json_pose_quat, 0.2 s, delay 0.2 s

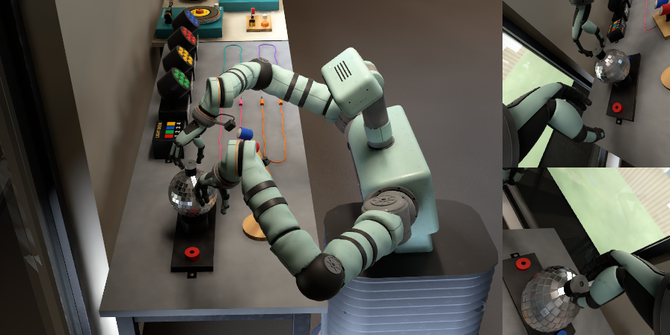R 580 -14 238, -2 -1 -100, 94 33 -2, 33, tips 12 16 104, 20 62 105, 6 62 105. L 511 186 253, 0 0 -100, -78 62 0, 44, tips 13 -11 104, 20 -67 106, 5 -68 105. Base. Camera 428 1316 1149, 0 -82 -57, -100 2 -1
{"right": {"position": [0.580, -0.014, 0.238], "rotation": [0.005, -0.579, -0.815, 0.009], "gripper": 0.033, "thumb": [0.012, 0.016, 0.104], "index": [0.020, 0.062, 0.105], "middle": [0.006, 0.062, 0.105]}, "left": {"position": [0.511, 0.186, 0.253], "rotation": [0.001, -0.435, 0.901, -0.002], "gripper": 0.044, "thumb": [0.013, -0.011, 0.104], "index": [0.020, -0.067, 0.106], "middle": [0.005, -0.068, 0.105]}, "base": [0.000, 0.000, 0.000]}

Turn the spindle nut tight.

{"right": {"position": [0.580, -0.013, 0.238], "rotation": [0.007, -0.580, -0.815, 0.010], "gripper": 0.024, "thumb": [0.013, 0.021, 0.104], "index": [0.020, 0.057, 0.105], "middle": [0.006, 0.057, 0.105]}, "left": {"position": [0.510, 0.187, 0.253]}}
